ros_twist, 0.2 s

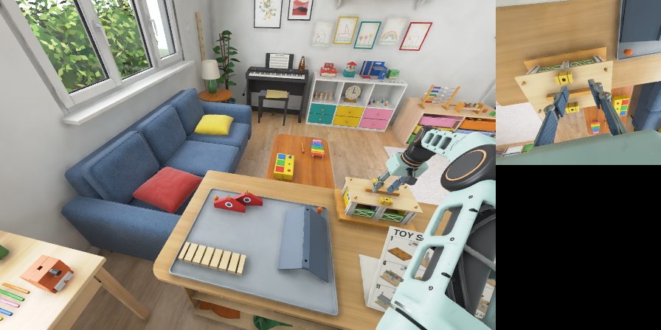R 686 -266 218, 20 3 -98, -10 99 0, 49. Base. Camera 3 154 810, 75 17 -63, 22 -98 0

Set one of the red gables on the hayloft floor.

twist: {linear: {x: -0.013, y: 0.231, z: 0.050}, angular: {x: -0.01, y: 0.00, z: 0.66}}
gripper: {position: 0.035}
cmd_vel: {linear: {x: 0.000, y: 0.000}, angular: {z: 0.00}}
